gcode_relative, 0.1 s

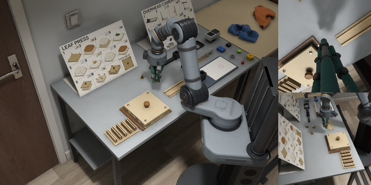R 390 -306 898, 0 -1 -100, -62 -79 1, 17. Base. Camera 376 953 2057, 6 -70 -71, -100 -9 1

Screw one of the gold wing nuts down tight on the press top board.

G91 G1 X5.6 Y7.7 Z-0.4 A0.0 B0.1 C10.7 S9.4
